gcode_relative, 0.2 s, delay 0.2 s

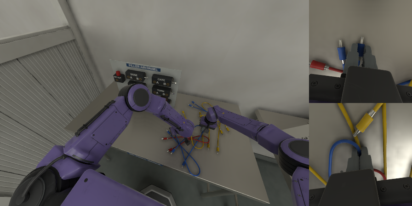R 606 -174 12, 4 0 -100, -3 -100 0, 5. L 526 32 23, 37 30 -88, 63 -78 0, 13. Base. Head 20 46. Camera 125 27 690, 65 24 -72, 34 -94 0

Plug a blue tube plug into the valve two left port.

T1 G91 G1 X0.0 Y0.0 Z0.0 A0.0 B0.0 C0.0 S0.2
T2 G91 G1 X2.6 Y37.9 Z25.9 A2.6 B1.0 C-4.0 S0.0
